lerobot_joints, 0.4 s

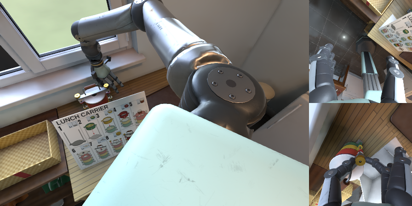R joints 94 45 -117 68 -69 11 -78, 604 -414 992, -1 -1 -100, -98 -21 1, 21, tips 0 -21 145, 23 87 141, 0 18 146, -23 78 145. L joints 148 32 -124 115 -72 44 -105, 453 177 1316, 0 0 -100, 0 -100 0, 126, tips 0 76 145, 23 -74 147, 0 -74 147, -23 -74 147. Torso joints 881. Base. Head -60 54. Camera 93 -64 1598, 29 -51 -81, -87 -50 0
{"right_j1.pos": 93.7, "right_j2.pos": 44.6, "right_j3.pos": -116.8, "right_j4.pos": 67.6, "right_j5.pos": -68.8, "right_j6.pos": 11.2, "right_j7.pos": -77.6, "right_grip.pos": 16, "right_thumb_x.pos": 0.0, "right_thumb_y.pos": -20.7, "right_thumb_z.pos": 144.7, "right_index_x.pos": 23.0, "right_index_y.pos": 87.0, "right_index_z.pos": 141.3, "right_middle_x.pos": 0.0, "right_middle_y.pos": 17.8, "right_middle_z.pos": 146.3, "right_ring_x.pos": -23.0, "right_ring_y.pos": 78.4, "right_ring_z.pos": 144.5, "left_j1.pos": 148.4, "left_j2.pos": 32.3, "left_j3.pos": -123.8, "left_j4.pos": 114.9, "left_j5.pos": -72.0, "left_j6.pos": 43.6, "left_j7.pos": -105.1, "left_grip.pos": 100, "left_thumb_x.pos": 0.0, "left_thumb_y.pos": 75.7, "left_thumb_z.pos": 144.9, "left_index_x.pos": 23.0, "left_index_y.pos": -74.0, "left_index_z.pos": 146.6, "left_middle_x.pos": 0.0, "left_middle_y.pos": -74.0, "left_middle_z.pos": 146.6, "left_ring_x.pos": -23.0, "left_ring_y.pos": -74.0, "left_ring_z.pos": 146.6, "t1.pos": 880.7, "forward.pos": 0.0, "left.pos": 0.0, "turn_left.pos": 0.0, "pan.pos": -59.9, "tilt.pos": 54.1}

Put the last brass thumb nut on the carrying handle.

{"right_j1.pos": 89.1, "right_j2.pos": 46.4, "right_j3.pos": -107.4, "right_j4.pos": 66.9, "right_j5.pos": -73.5, "right_j6.pos": 6.4, "right_j7.pos": -30.8, "right_grip.pos": 5, "right_thumb_x.pos": 0.0, "right_thumb_y.pos": -9.8, "right_thumb_z.pos": 140.9, "right_index_x.pos": 23.0, "right_index_y.pos": 86.9, "right_index_z.pos": 141.4, "right_middle_x.pos": 0.0, "right_middle_y.pos": 3.0, "right_middle_z.pos": 140.9, "right_ring_x.pos": -23.0, "right_ring_y.pos": 78.0, "right_ring_z.pos": 144.7, "left_j1.pos": 148.5, "left_j2.pos": 32.4, "left_j3.pos": -123.7, "left_j4.pos": 115.0, "left_j5.pos": -72.0, "left_j6.pos": 43.6, "left_j7.pos": -105.0, "left_grip.pos": 100, "left_thumb_x.pos": 0.0, "left_thumb_y.pos": 75.7, "left_thumb_z.pos": 144.9, "left_index_x.pos": 23.0, "left_index_y.pos": -74.0, "left_index_z.pos": 146.6, "left_middle_x.pos": 0.0, "left_middle_y.pos": -74.0, "left_middle_z.pos": 146.6, "left_ring_x.pos": -23.0, "left_ring_y.pos": -74.0, "left_ring_z.pos": 146.6, "t1.pos": 880.6, "forward.pos": -0.1, "left.pos": -0.2, "turn_left.pos": 0.0, "pan.pos": -59.9, "tilt.pos": 54.1}
